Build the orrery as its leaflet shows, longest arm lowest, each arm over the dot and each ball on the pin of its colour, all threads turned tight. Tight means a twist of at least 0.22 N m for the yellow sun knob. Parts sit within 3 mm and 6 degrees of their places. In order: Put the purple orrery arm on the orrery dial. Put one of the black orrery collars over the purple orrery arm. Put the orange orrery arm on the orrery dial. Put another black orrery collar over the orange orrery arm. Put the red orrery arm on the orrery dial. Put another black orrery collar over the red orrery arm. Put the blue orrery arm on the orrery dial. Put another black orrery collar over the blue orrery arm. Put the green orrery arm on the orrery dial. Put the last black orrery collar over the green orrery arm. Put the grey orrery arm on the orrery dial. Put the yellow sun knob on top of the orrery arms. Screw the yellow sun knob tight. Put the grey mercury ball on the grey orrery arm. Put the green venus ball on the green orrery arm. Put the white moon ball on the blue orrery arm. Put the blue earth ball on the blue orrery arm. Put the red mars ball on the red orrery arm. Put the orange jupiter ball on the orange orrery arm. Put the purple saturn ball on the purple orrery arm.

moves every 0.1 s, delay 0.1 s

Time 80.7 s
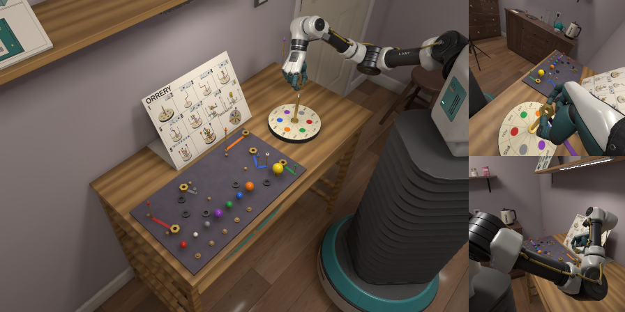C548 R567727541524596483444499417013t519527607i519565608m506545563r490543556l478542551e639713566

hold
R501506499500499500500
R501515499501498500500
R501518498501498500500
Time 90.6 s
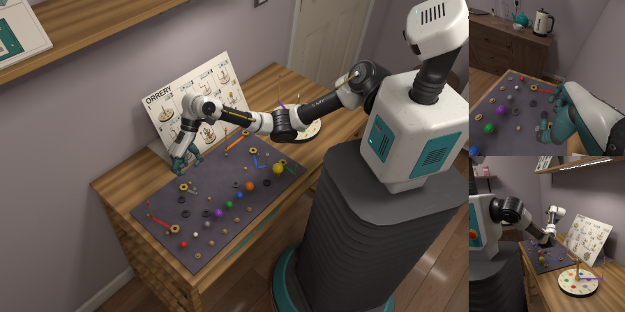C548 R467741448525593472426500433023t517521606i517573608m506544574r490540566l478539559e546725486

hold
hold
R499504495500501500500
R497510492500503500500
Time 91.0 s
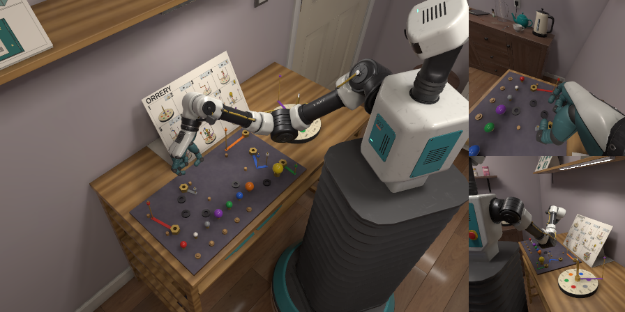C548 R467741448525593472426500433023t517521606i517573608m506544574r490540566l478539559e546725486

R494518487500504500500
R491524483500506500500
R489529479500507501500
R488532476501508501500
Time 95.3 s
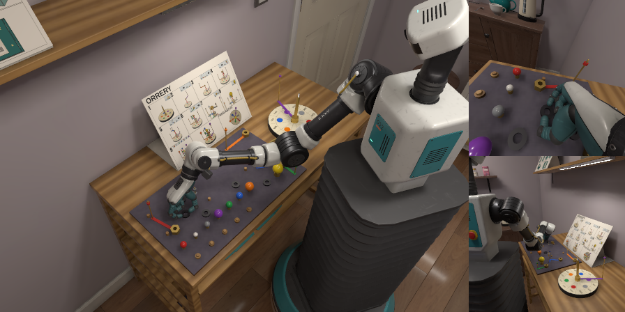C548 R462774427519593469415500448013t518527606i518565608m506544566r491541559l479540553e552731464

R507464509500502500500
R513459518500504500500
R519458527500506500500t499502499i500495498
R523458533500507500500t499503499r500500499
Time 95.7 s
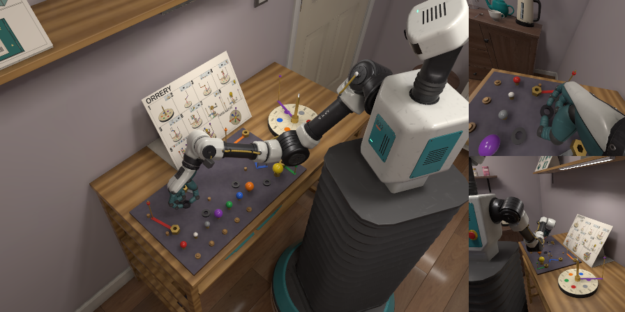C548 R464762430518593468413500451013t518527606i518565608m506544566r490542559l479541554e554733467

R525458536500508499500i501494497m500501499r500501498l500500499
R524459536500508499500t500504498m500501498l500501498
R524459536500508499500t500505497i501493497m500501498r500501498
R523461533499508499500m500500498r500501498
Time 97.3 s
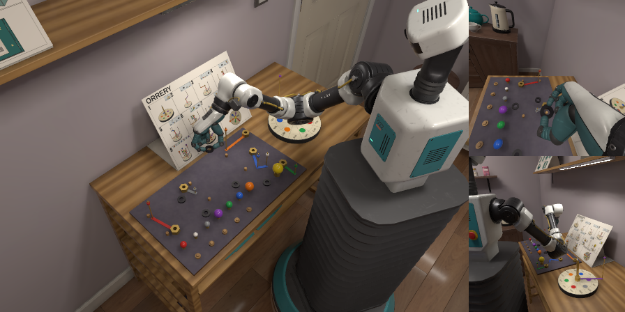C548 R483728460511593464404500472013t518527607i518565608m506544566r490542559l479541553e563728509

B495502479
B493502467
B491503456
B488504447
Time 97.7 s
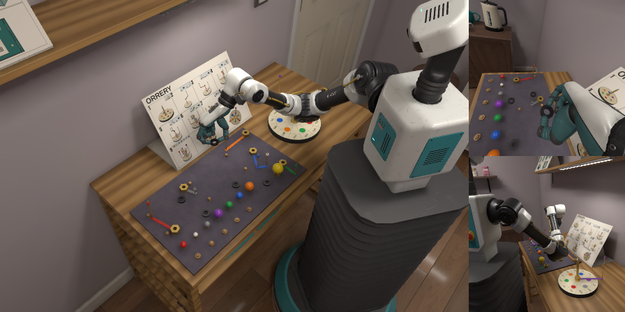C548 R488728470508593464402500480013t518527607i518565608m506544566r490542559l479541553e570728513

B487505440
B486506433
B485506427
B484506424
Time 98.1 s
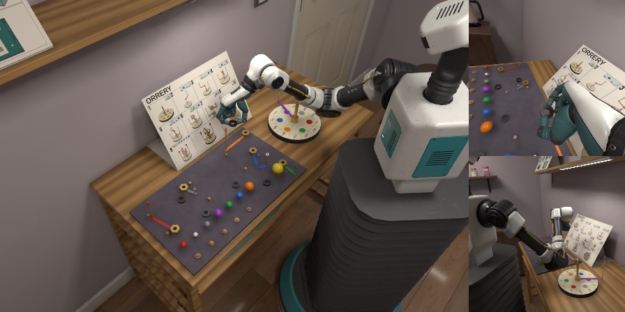C548 R504728494501593463400501499013t518527607i518565608m506544566r490542559l479541553e592728519

Rt500502498i500496498l500500501 B484506424
B484506423
B484506426
Rl500500499 B485506431
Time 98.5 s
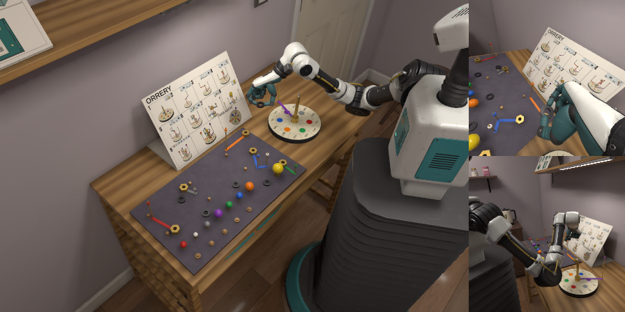C548 R531728518492593464403500522013t518527607i517565608m506544566r490542559l478541554e621728522

B487505436
B488505441
B490504451
B492503461
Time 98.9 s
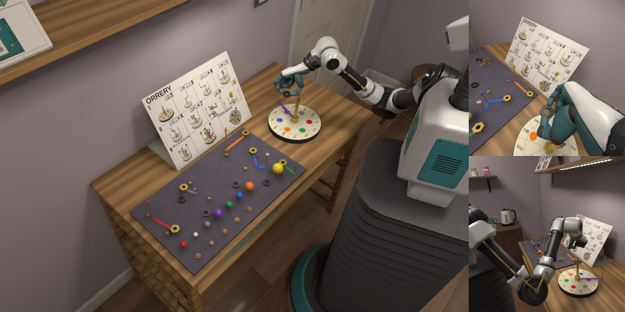C548 R555728532485593466409500540013t518527606i517565608m506544566r490542559l478540553e646728519

B494502471
B496501482
hold
hold
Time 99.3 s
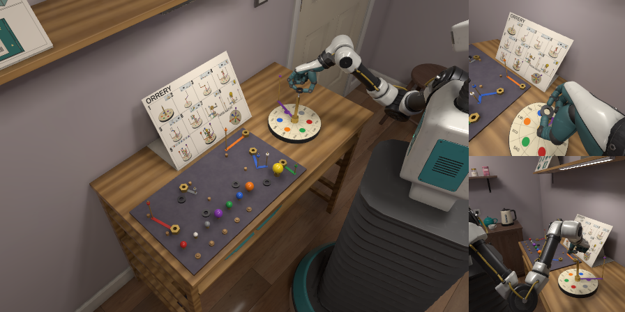C548 R566728537483593467412500547013t518527606i517565608m506544566r490542559l478540553e658728516

R499500500 B500500500
R500504505
R501509509
R502513509
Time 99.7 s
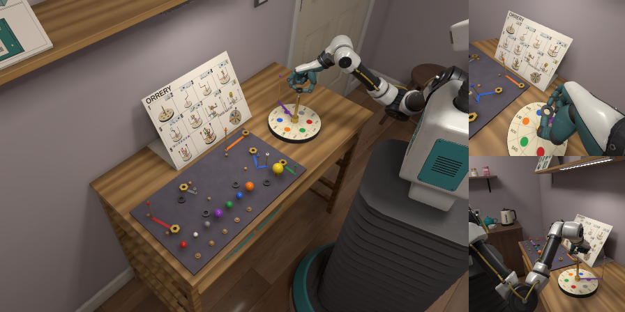C548 R566730539483593467412500547013t518527606i517565608m506544566r490542559l478540553e659728517

R501514506
R500513503
R500511500
R500511498
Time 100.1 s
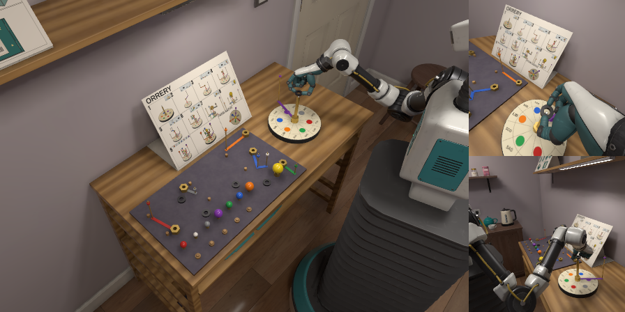C548 R566736541483593467412501547013t518527606i517565608m506544566r490542559l478540553e661728516

R500510498
R500510499
R500512499
R500518499
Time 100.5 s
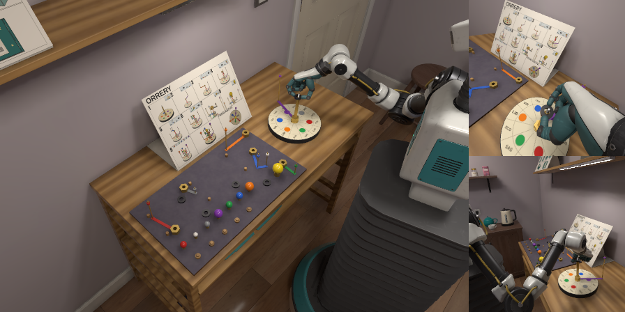C548 R566740541483593467412500547013t518527606i517565608m506544566r490542559l478540553e661730514

R500527499i501495498m500501499r500500499
R499533499t498503499
R499536499l501501499
R499535499m500500499r500501499
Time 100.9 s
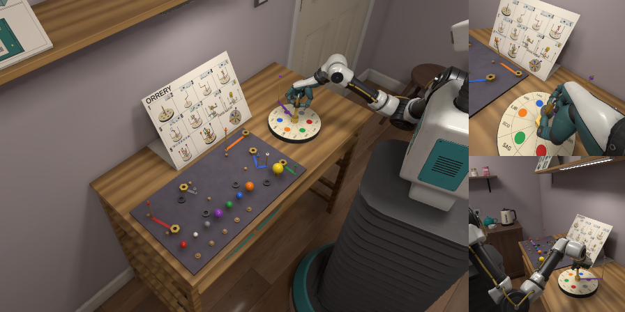C548 R566752541483593467412501547013t518527607i518565608m506545565r490542558l478540553e662733509

R500531499
R500523499
R500515499t500503498
R500506499
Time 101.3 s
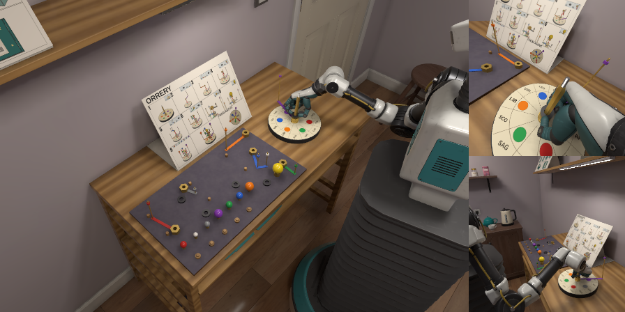C548 R566764541483593467412500547013t517527607i518565608m506545564r490543558l479541552e662737504

Rm500500499r500500499
Rt500504497
Rl500500499
hold
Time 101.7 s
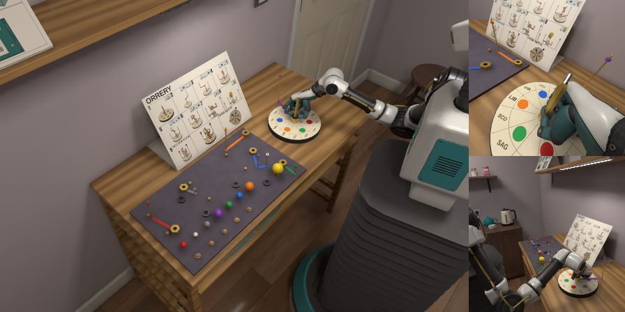C548 R566765541483593467412500547013t517527607i518565608m506545564r490543557l479541552e662737503

Rt500502499i500497499
Rt500500501i500499500l500500501
Rt500497500i500502500
Rt500495500i500504500
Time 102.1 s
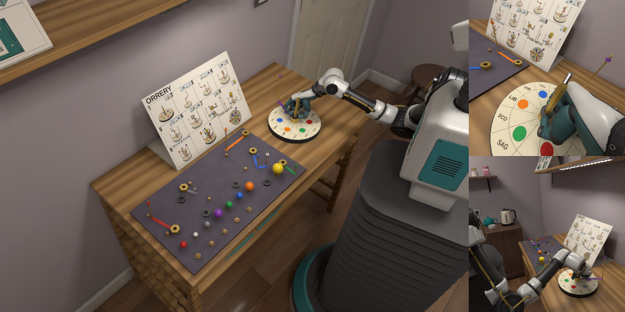C548 R566765541483593467412500547013t517527607i517565608m506545563r490543557l478541551e662738503

Rt499494499i499507499m500499503r500499502l500500502
R500499499t499497500m500500506r500499504
Rm500499507l501498503
Rt500501500m500500506r500497504l500499503
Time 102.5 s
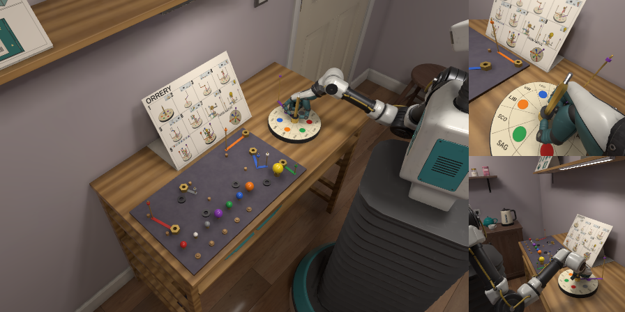C548 R566765541483593467412500547022t516521607i517572607m506544568r490542559l478541553e662738503

R500494499m500500505r500498504
R500486499m500500503l500500502
R500474499m500500502r500500502
R500463499r500500502l500500502
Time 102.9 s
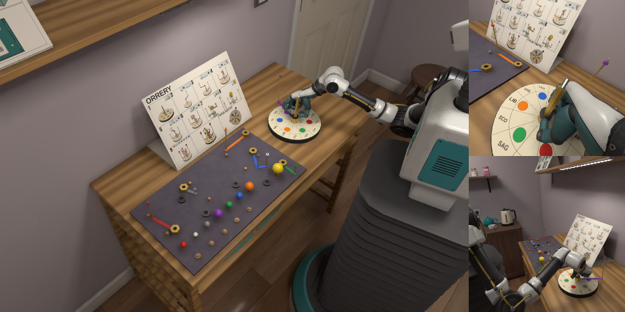C548 R566762541483593467412500547021t517522607i517573607m506544573r490539564l478540557e662737504

R500452499l500500502
R500446499r500501501
R498448498r500501501l501499502
R495453497l501499501
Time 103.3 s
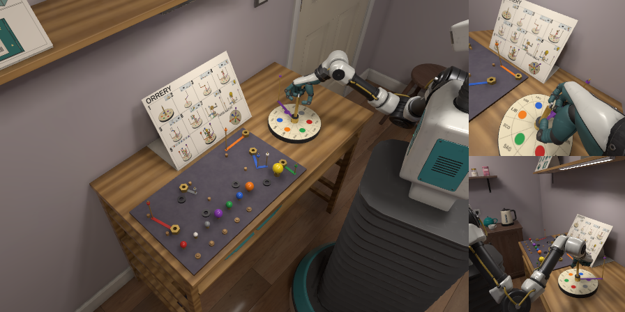C548 R566744541483593467412500547021t517522607i517573607m506544574r490540565l478540559e662732511

R488467496500498500500
R479481495501496500500
R470498492501495500500
R461511490501494499500
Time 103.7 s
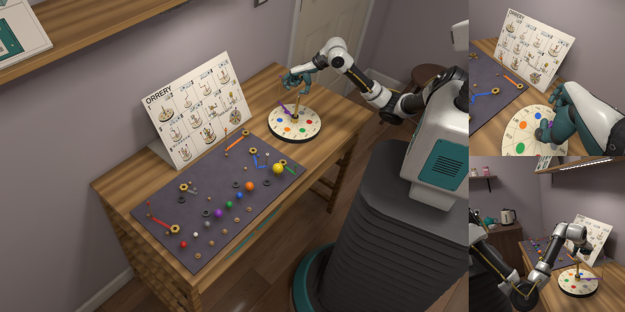C548 R560732540484593467410500544021t517522607i517573607m506544574r490540566l479539560e652730514

R455520488502493499500
R452523487503492499500
R452525487503492499500
R451525487503492500500
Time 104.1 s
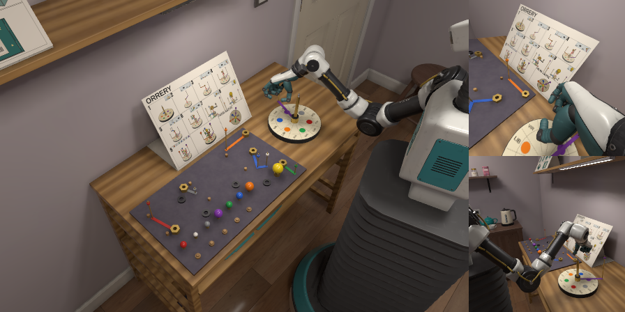C548 R542741535489594468406501535021t517522607i517573607m506544574r490540566l479539560e630732502

R452525488503493500500
R452525488504493500500
R458526489503494500500
R468528491503495500500
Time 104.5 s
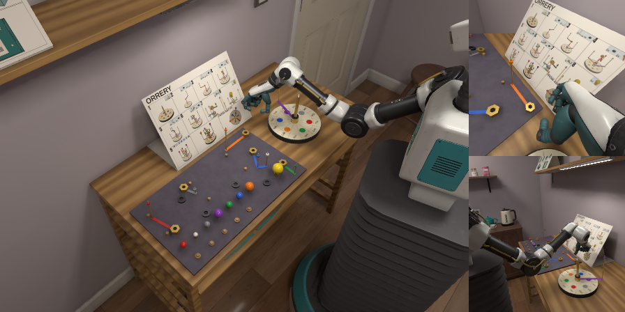C548 R522752531493595470403500524021t517522607i517573607m506544574r490540566l479539560e612726494

R482526495
R492521498
R499513500501500501500
R501505500
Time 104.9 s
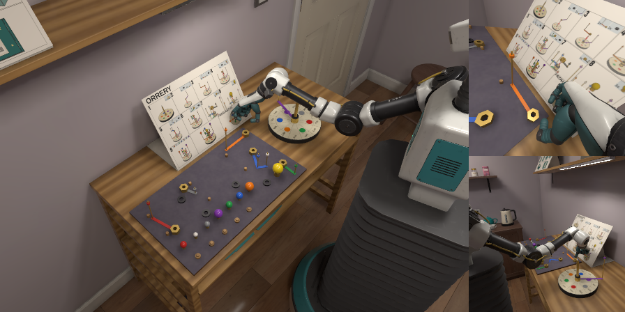C548 R515762529494596471402500521021t517522607i517573607m506544574r490540566l479539560e605722492

hold
R500499499
hold
R500499498
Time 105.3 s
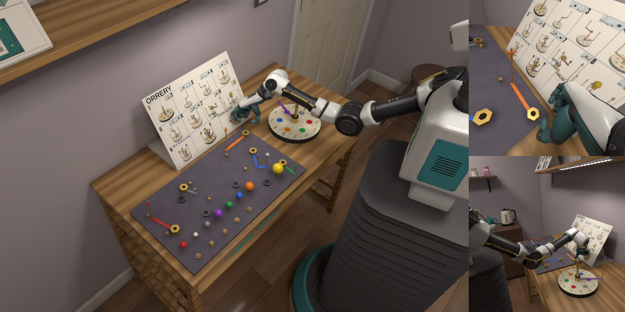C548 R515763529494596471402500521021t517522607i517573607m506544574r490540566l479539560e605722492

R500502495
R500507490
R499511486500501500500
R499514484
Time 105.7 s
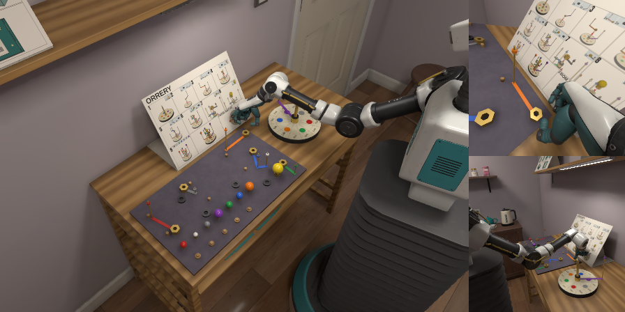C548 R515765527494596471402500521021t517522607i517573607m506544574r490540566l479539560e606723490

R499514487
R500512492
R500510496
R500509497
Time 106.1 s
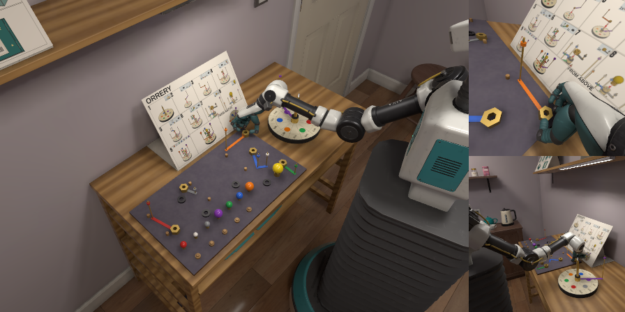C548 R514771523494596471402500521021t517522607i517573607m506544574r490540566l479539560e606725487

R500505498
hold
hold
Rt501505500i501495501
hold
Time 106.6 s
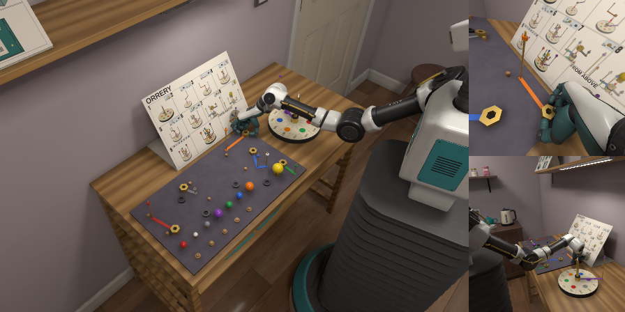C548 R514774523494596471402500521021t517522607i517572607m506544574r490540566l479539560e606725487

Ri501495500
Rt499497500i500494500
Ri500495500
Rt500500499i500497499
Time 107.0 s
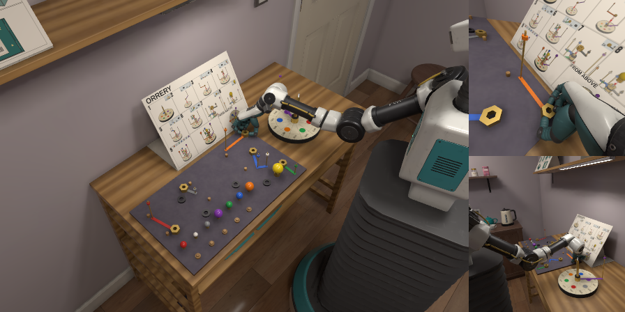C548 R514774523494596471402500521016t517524607i517566608m506544574r490540566l479539560e606725487

Rt501511497i502491495m500500498r500500498l500500498
R501498499t502518493i503486491m500500497r500500497
Rt502519492i503484490m500500497l501500497
Rt502520492i504481490m500500497r500500497
Rt502521491i504481489m500500497r500500497l501501497
